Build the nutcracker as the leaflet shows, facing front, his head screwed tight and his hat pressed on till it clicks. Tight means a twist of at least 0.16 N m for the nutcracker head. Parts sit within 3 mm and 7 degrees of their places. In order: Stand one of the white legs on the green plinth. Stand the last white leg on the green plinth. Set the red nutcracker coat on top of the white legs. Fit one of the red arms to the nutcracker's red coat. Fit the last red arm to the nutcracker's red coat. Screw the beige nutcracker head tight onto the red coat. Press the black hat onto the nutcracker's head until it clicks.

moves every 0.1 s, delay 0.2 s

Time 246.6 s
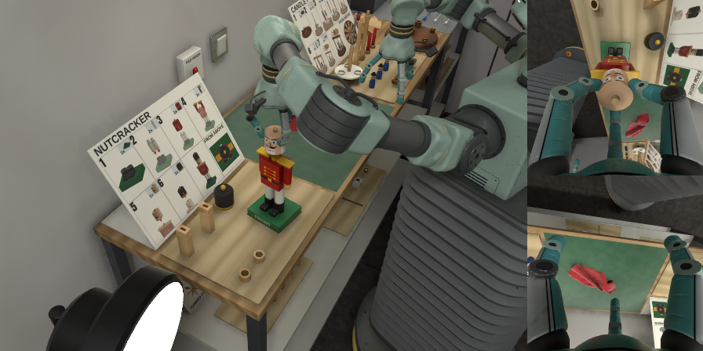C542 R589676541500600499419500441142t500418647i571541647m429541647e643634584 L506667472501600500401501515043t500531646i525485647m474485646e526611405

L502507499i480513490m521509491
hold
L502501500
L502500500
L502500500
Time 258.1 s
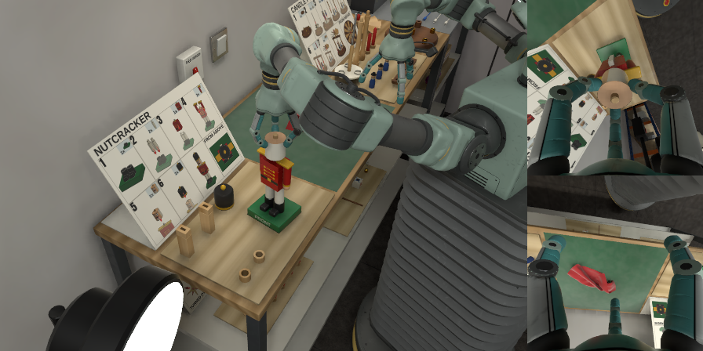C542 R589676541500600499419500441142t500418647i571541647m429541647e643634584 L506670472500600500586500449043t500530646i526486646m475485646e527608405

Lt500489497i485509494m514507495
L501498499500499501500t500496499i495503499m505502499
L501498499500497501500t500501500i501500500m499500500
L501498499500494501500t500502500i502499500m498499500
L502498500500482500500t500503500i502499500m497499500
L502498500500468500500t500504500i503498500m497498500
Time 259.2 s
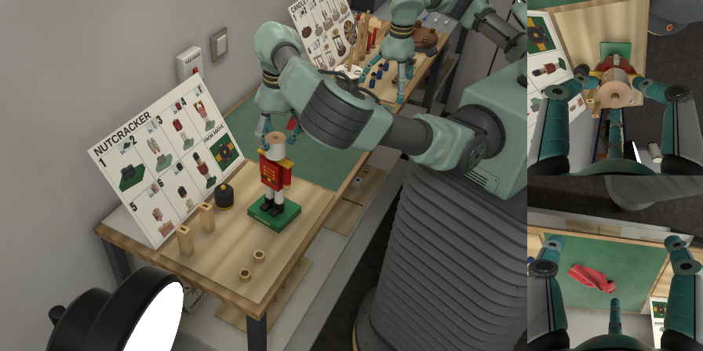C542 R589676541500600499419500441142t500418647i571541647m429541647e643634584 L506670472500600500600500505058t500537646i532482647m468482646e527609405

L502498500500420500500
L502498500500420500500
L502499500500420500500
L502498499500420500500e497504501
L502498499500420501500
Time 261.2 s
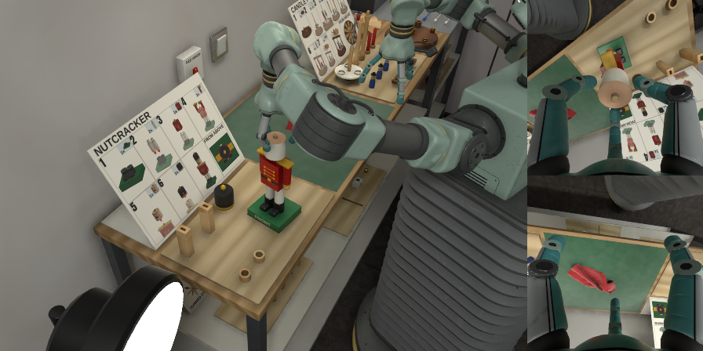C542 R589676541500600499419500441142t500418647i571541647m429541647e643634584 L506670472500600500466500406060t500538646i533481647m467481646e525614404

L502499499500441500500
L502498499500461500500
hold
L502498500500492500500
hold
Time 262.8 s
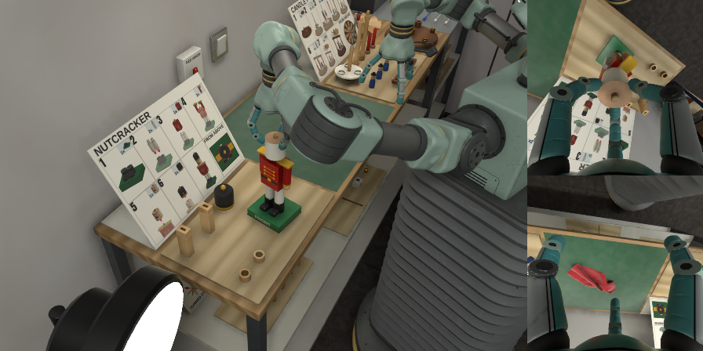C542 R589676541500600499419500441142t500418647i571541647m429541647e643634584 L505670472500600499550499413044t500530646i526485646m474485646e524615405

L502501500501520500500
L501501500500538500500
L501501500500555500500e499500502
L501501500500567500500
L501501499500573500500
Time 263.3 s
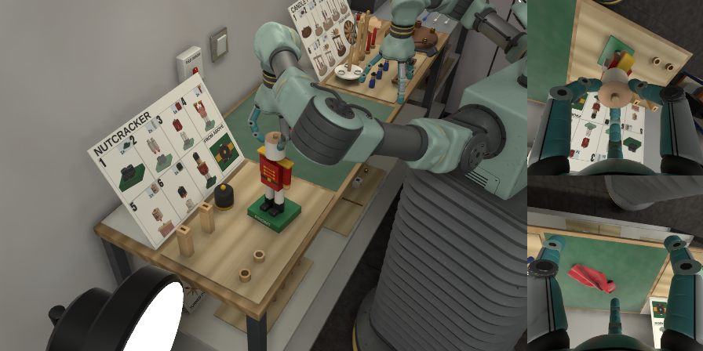C542 R589676541500600499419500441142t500418647i571541647m429541647e643634584 L505670472500600500521500402043t500530646i525485646m474485646e524615404

L501501499500575500500
L501501499500576501500
L502501500500576501500e501497502
L502501500500576501500
L502501500499576500500i483512492
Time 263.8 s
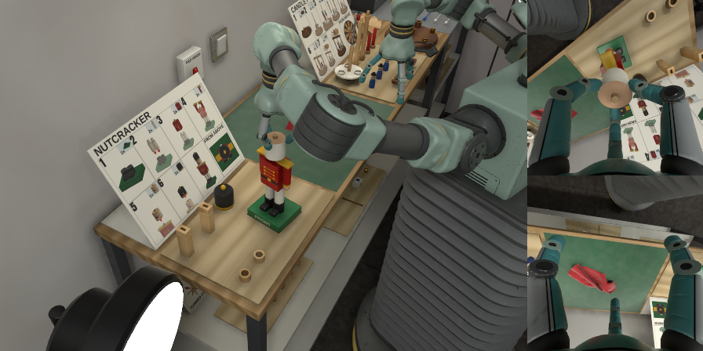C542 R589676541500600499419500441142t500418647i571541647m429541647e643634584 L505670472500600501430500429043t500530646i525485646m474485646e525613404

L501501499499576500500
L501501499499577500500e499498503
L501501499500577500500
L501501499500576500500
L501501499500576500500
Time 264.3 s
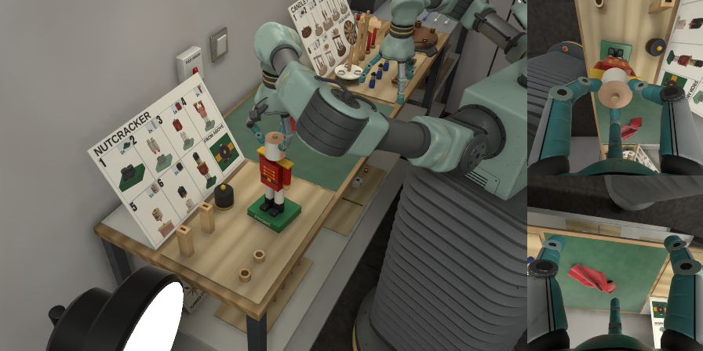C542 R589676541500600499419500441142t500418647i571541647m429541647e643634584 L505670472500600500403500523043t500530646i526485646m474485646e526612404

L502501500500576501500
L502501500500576501500e500498502
L502501500500576501500
L501501499499576500500
L501501499499576500500
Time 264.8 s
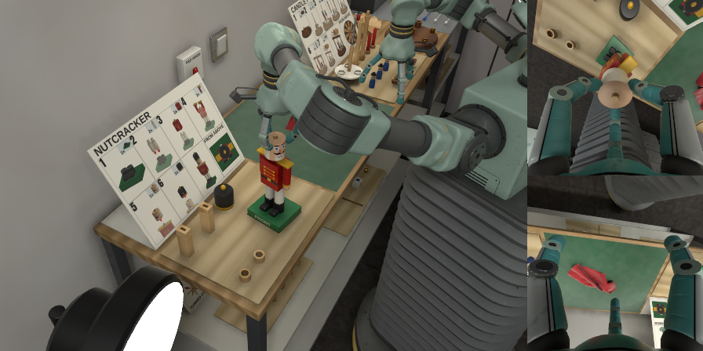C542 R590676541500600499419500441142t500418647i571541647m429541647e643634584 L506670472499600501468499595043t500530646i526485646m474485646e526610404

L501501499499576500500e499499503
L501501500500577500500
L501501500500577500500
L501501499500577500500
L501501499500576501500
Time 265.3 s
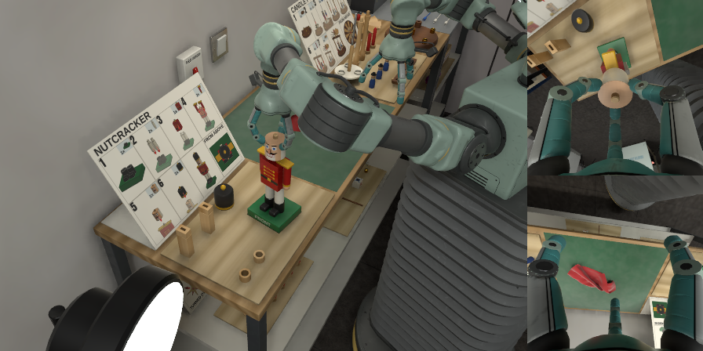C542 R589676541500600499419500441142t500418647i571541647m429541647e643634584 L506670472500600500564500576043t500530646i526485646m474485646e527609405

L502501499500576501500e499500502
L502501500500576501500i483512492m517511492
L501501500500571501500
L501501500499563500500
L501500499499546500500
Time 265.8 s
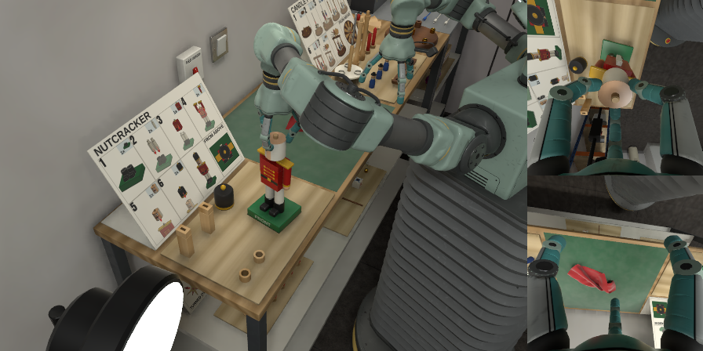C542 R589676541500600499419500441142t500418647i571541647m429541647e643634584 L506671472500600501599500486043t500530646i526486646m474486646e527608405

L501498499500526500500
L502497499500510500500
hold
hold
hold
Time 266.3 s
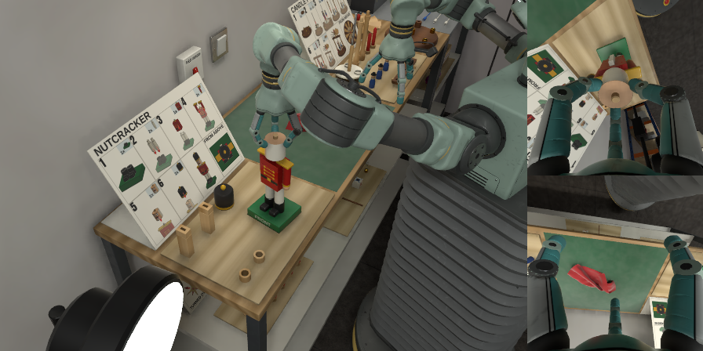C542 R589676541501600499419500441142t500418647i571541647m429541647e643634584 L505670472500600500586500449043t500530646i526486646m474486646e528607405

L502497500500499501500t500489496i487509495m513508495
L501498500500498501500t500496499i496503499m505503499
L501498500500497501500t500501500i501500500m499500500
L501498500500494500500t500502500i502499500m498499500e497504502
L502498500500482500500t500503500i502498500m497499500
L502498500501467500500t500504500i503498500m497498500
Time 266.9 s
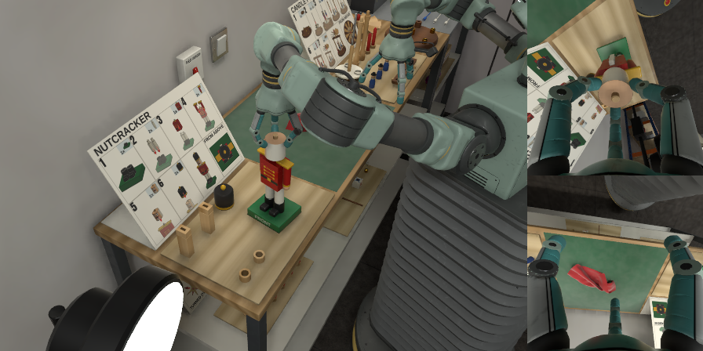C542 R589676541500600499419500441142t500418647i571541647m429541647e643634584 L505670472500600500588500452048t500532646i528485646m472485646e528607405

L502498499500449500500t500505500i504497500m496497500
L502498499500435500500i504497500m496497500
L502499499500426500500
L502499500500422500500e497503501
L502499500501421500500
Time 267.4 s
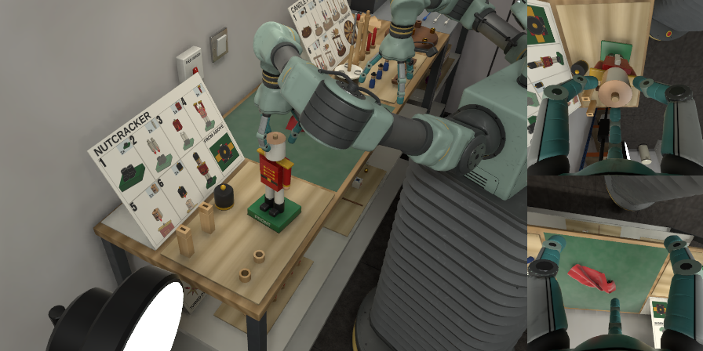C542 R589676541500600499419500441142t500418647i571541647m429541647e643634584 L505670472500600500599500515059t500538646i533481647m467481646e528608405

L502499500501420500500
L501499499501420500500
L502498499500420500500e497503502
L502498499500420500500
L502498500500420500500
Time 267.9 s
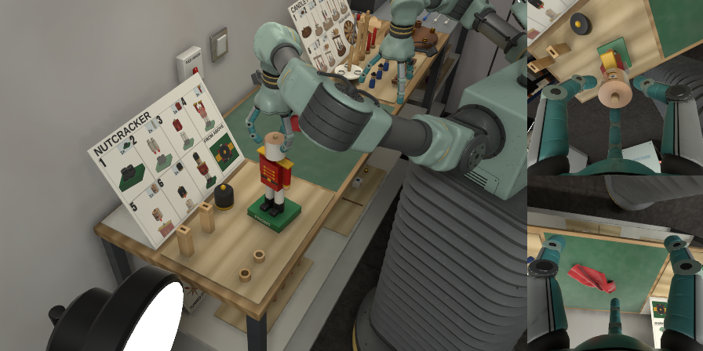C542 R589676541500600499419500441142t500418647i571541647m429541647e643634584 L505670472500600501533500594060t500538646i533481647m467481646e527609405

L501499500500420500500
L501499500500420500500e497503502
L502498500501420500500
L502498500501420500500
L502498499501420500500
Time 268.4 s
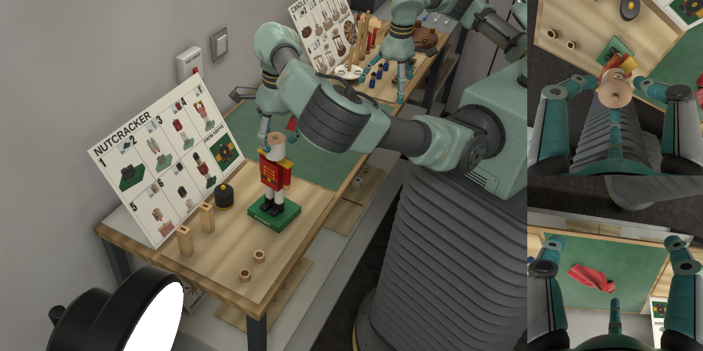C542 R589676541500600499419500441142t500418647i571541647m429541647e643634584 L505670472500600500432500574060t500538646i533481647m467481646e526610405

L502498499500420500500e496504502
L502499499500420500500
L502499500500420500500
L501499500500420500500
L502498500501420500500
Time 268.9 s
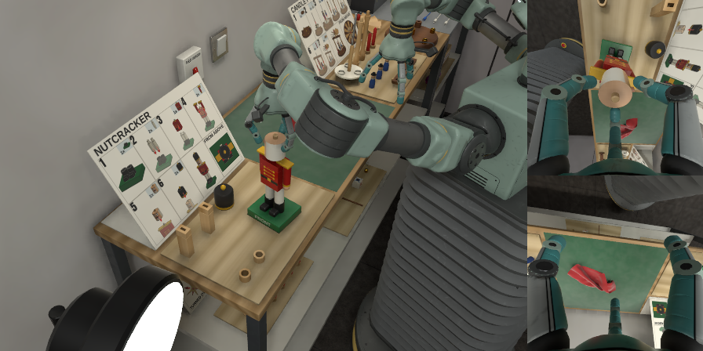C542 R589676541500600499419500441142t500418647i571541647m429541647e643634584 L505670472499600500403499475060t500538646i533481647m467481646e526612404

L502498500501420500500e496506502
L502498500501420500500
L502499499501420500500
L501499499500422500500
L502499499500430500500
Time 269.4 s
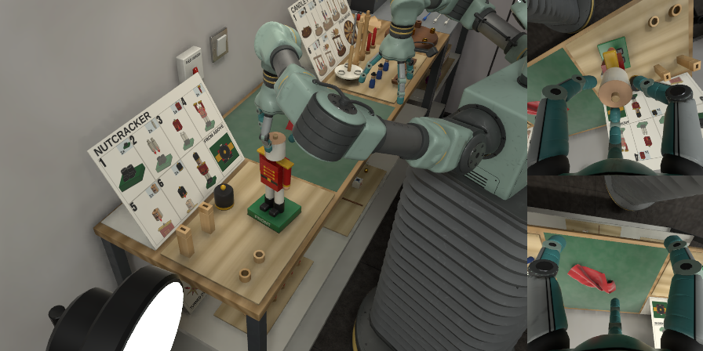C542 R589676541500600499419500441142t500418647i571541647m429541647e643634584 L505670472499600500477500403060t500538646i533481647m467481646e525614404

L502498500500441500500e496505503
L502498500501460500500
hold
hold
hold
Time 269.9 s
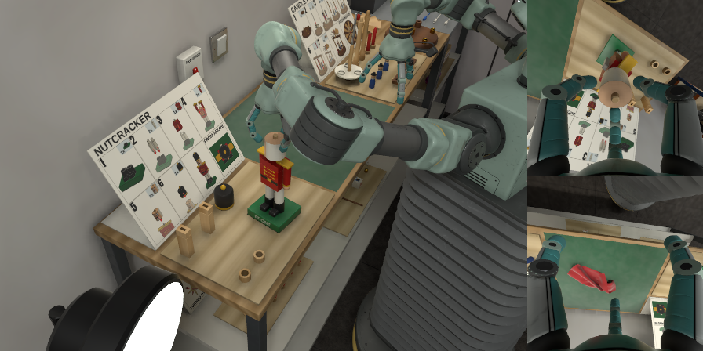C542 R589676541500600499419500441142t500418647i571541647m429541647e643634584 L505670472499600500548501413060t500538646i533481647m467481646e524616404

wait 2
Lt500492500i493504500m507504500
Lt500489500i490506500m510506500
Lt500489500i490506500m510506500
Lt500498499i496502499m503502499
Lt500490496i486508494m514508494
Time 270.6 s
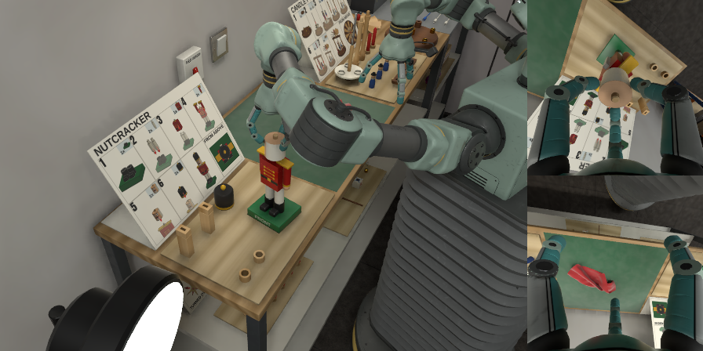C542 R589676541500600499419500441142t500418647i571541647m429541647e643634584 L505670472499600500550501413046t500531647i527484647m473484647e524616404

Lt500480491i475515486m525514486
Lt500476489i471517483m529516483
Lt500477490m528516485
L502498500m527516485
L502500500500500500500
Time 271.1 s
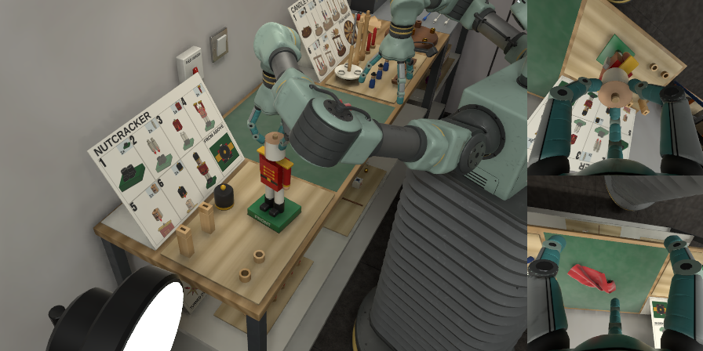C542 R589676541500600499419500441142t500418647i571541647m429541647e643634584 L505670472499600500550501413043t500529646i525485646m475485646e524616404

L502501500499508499500i473517484
L502501500499521499500
L501502499499539500500
L501502499500556500500
L501502499500567500500
L502502499500574500500
L502502499500576500500e500498502
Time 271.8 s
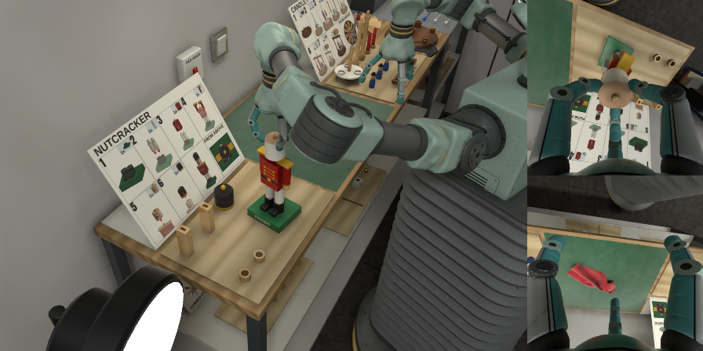C542 R590676541500600499419500441142t500418647i571541647m429541647e643634584 L506671472500600500511500401043t500529646i525485646m474486645e524614404

L502503499500577500500
L501503499500577500500
L501503499499577500500
L501504500499576500500e499498503
L501504500499576500500e499499503
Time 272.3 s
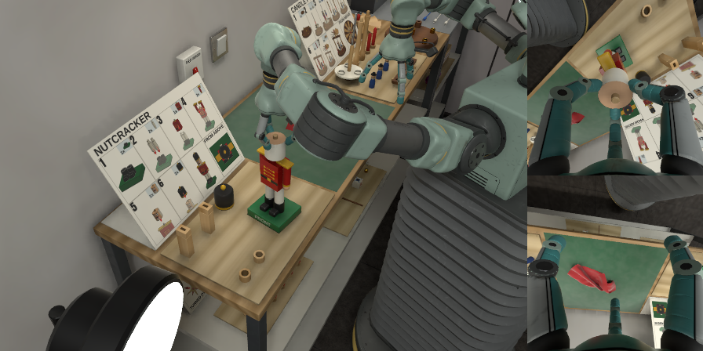C542 R589676541500600499419500441142t500418647i571541647m429541647e643634584 L506671472500600500422500438043t500529646i525485645m474486645e525613404

L501504499499576499500e498500503
L501504499500577499500
L501505499500577499500
L502505499500577500500
L502505499500577500500
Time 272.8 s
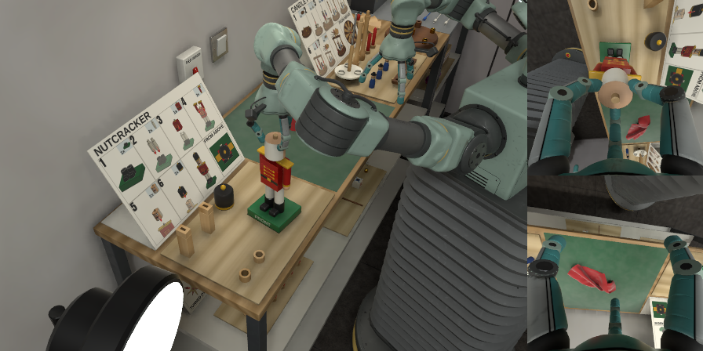C542 R590676541500600499419500441142t500418647i571541647m429541647e643634584 L506671472500600500406500535042t500529646i525485645m474485645e526611405

L502505499499577500500e499500503
L501506499499577500500i474517485e498501503
L501506499499577500500e498502503
L501506499499577500500e498501502
L501506499499577500500
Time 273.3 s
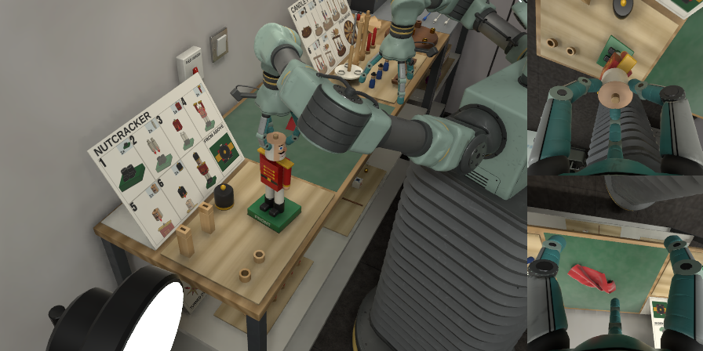C542 R590676541500600499419500441142t500418647i571541647m429541647e642634584 L506671473500600500481500598042t500529646i525485645m475485645e526610405

L501507499499572499500
L501507499499564499500i474518485m526517486
L501507499500552499500
L501507498500540500500
L501507498500531500500i473516485m528515485
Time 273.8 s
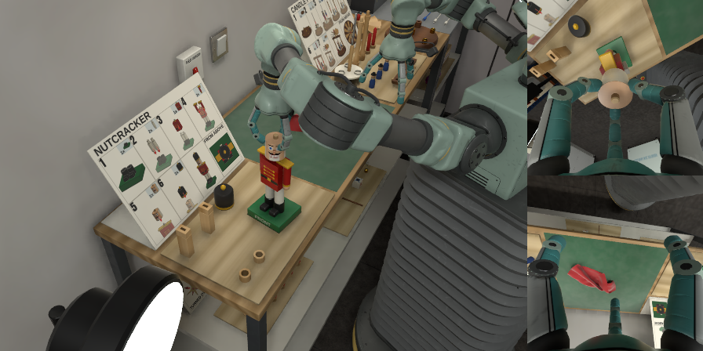C542 R590676541500600499419500441142t500418647i571541647m429541647e642634584 L506671473500600500570500572042t500529646i525485645m475486645e527609406

L501507498500526500500
L501507499499524500500
L501507499499524500500
L501507499499524500500e496505502
L501507498500524500500
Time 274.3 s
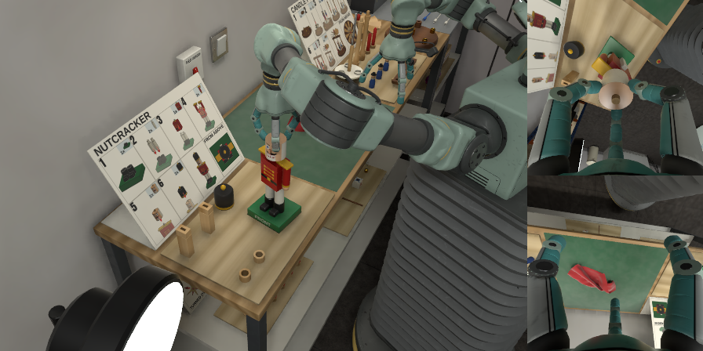C542 R590676541500600499419500441142t500418647i571541647m429541647e642634584 L506671473500600500592500538043t500529645i523483645m472487645e527608406

L501507498500521500500
hold
hold
hold
hold
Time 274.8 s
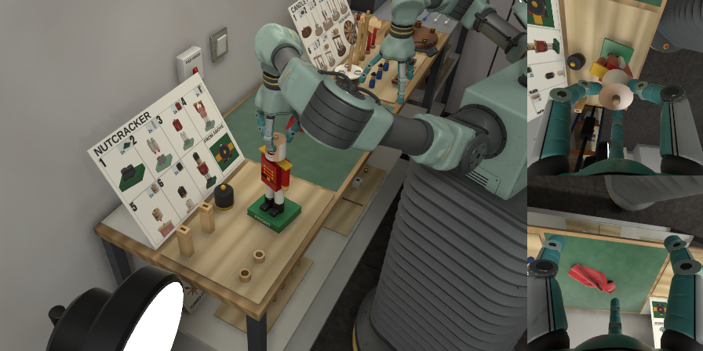C542 R590676541500600499419500441142t500418647i571541647m429541647e642634584 L506671472500600500599500514043t500529645i521482644m471488645e527609405

hold
L501506499500505500500
L501506499500509500500
L501506499500513500500
L501507499500513500500
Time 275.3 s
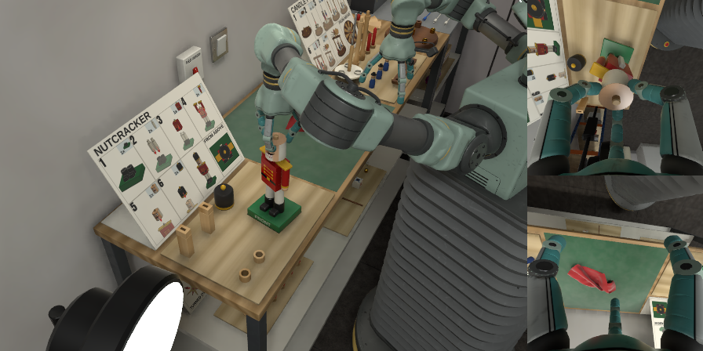C542 R590676541500600499419500441142t500418647i571541647m429541647e642634584 L506671472500600500599500511043t500529645i521482644m471488645e527609405

L501507499500510500500
hold
L501506499500504500500i479520487m533510485
hold
Lt500478491m533512486
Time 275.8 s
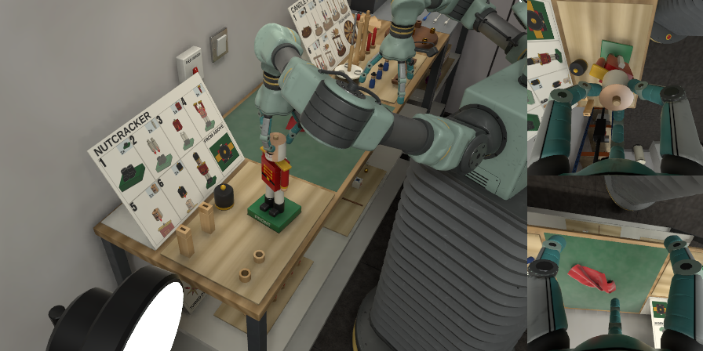C542 R590676541500600499419500441142t500418647i571541647m429541647e642634584 L506671473500600500600500499043t500529645i520482644m469490645e527608405

hold
L501505499
L502501499
L502499500500499500500
L501499500500494500500
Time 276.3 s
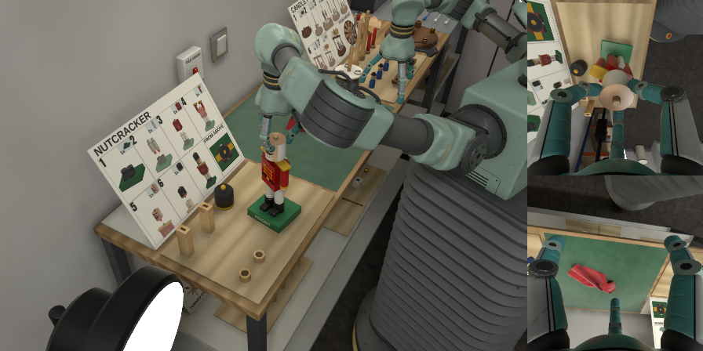C542 R590676541500600499419500441142t500418647i571541647m429541647e642634584 L506671473500600500600500498043t500529645i520482644m469490645e527608405

L501499501499489500500
L501499501499485500500i477518487
L501500501499482500500
L501500501499481500500i475517485m529514485
L500500500499481500500
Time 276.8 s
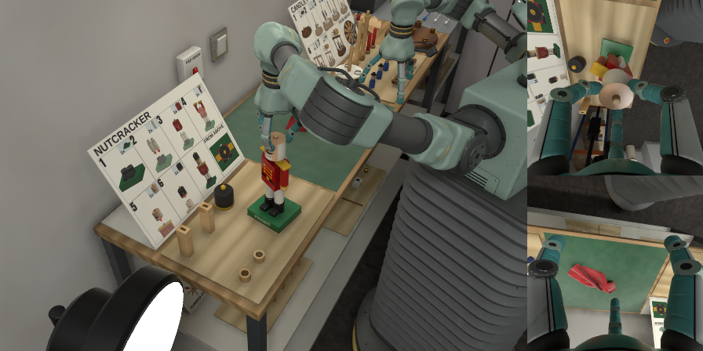C542 R589676541500600499419500441142t500418647i571541647m429541647e643634584 L505671473500600499599500512043t500529646i522483645m472488645e528607407

L500500500499482500500
L501500500499486500500m529516485
L501500500500491500500
Li474516485m528516485
hold
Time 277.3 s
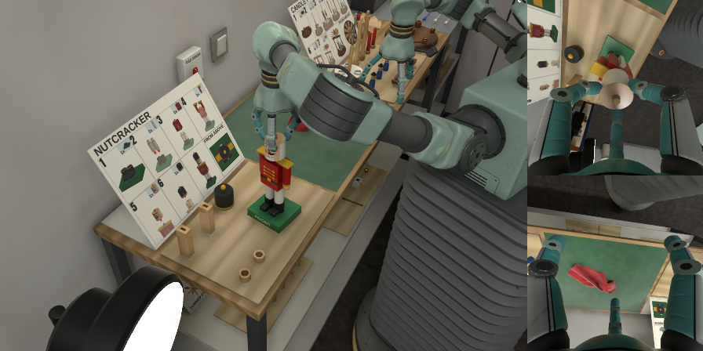C542 R589676541500600499419500441142t500418647i571541647m429541647e643634584 L505671473501600497594500534043t500530646i522483645m471488645e527606408

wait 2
L502499500t500488496i486509494m515509494
L502498500t500499500i499500500m501500500
L502497500t500501500i501499500m499499500
L501496500t500502500i502499500m499499500
L501489500t500503500i503499500m498499500
L500481500t500508500i509497501m494495500
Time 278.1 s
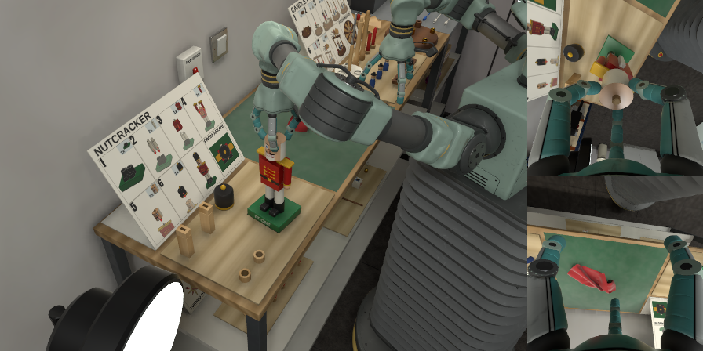C542 R589676541500600499419500441142t500418647i571541647m429541647e643634584 L505671473501600498594500535048t500532646i523481645m468487646e527606408

L493471502t500512500i513496501m491492500
L483467504500499500500i512497501m494493500
L467478508m497495501e496490525
L452496512500498500500e486500533
L443514514i502500500
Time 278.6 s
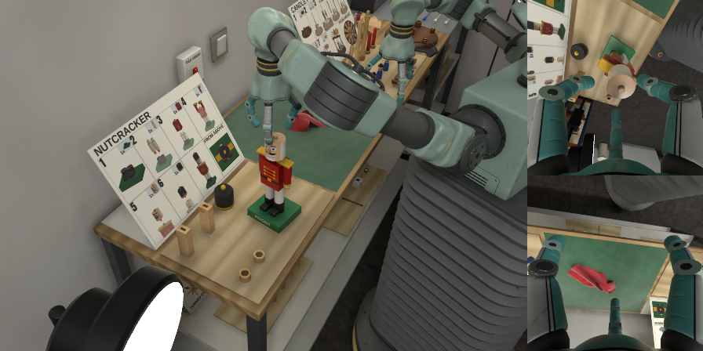C542 R590676541500600500419500441142t500418647i571541647m429541647e643634584 L501662474501600498593500536072t500544646i537477646m461479646e530601411

L440525515501498501500
L444535513
L452543512
L463553508501498501500
L475560506
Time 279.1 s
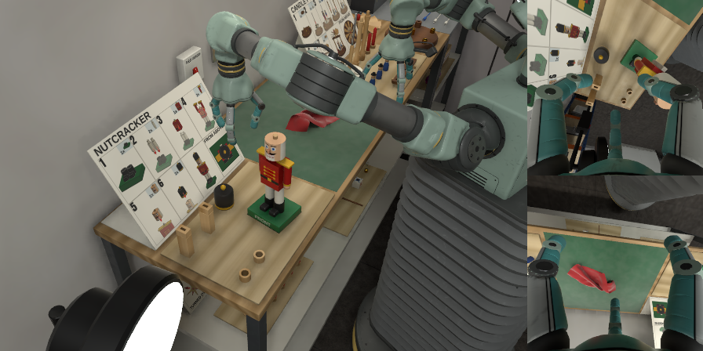C542 R589676541500600500419500441142t500418647i571541647m429541647e643634584 L478671481501600498593499538074t500545646i538478646m460478647e521607426

L486566503501498501500
L494568501
L499566500501499501500e485536501
L502561500501499501500
L502550499
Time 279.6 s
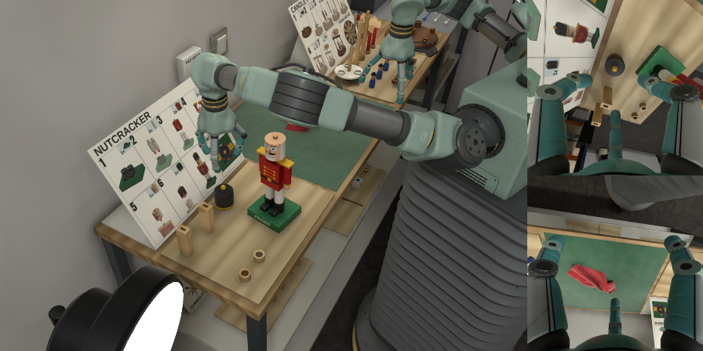C542 R589676541500600499419500441142t500418647i571541647m429541647e643634584 L471697483501600499592500540074t500545646i538477646m460478647e514619430

L503537499501499501500
L502521499
L502509500
hold
hold
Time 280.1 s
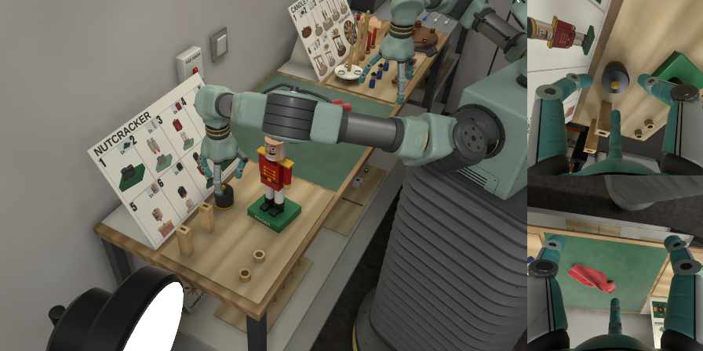C542 R589676541500600499419500441142t500418647i571541647m429541647e643634584 L471712482500600499591500541074t500545646i538477646m460478647e512627430

hold
L502514499t500496501i497502501m504502500
L502528499501500500500i496503501m505502500
L503536499t500495500i496503500m505502500
L502532499t500495500i495503500m505502500
L502520499t500495500i495503500m505503500
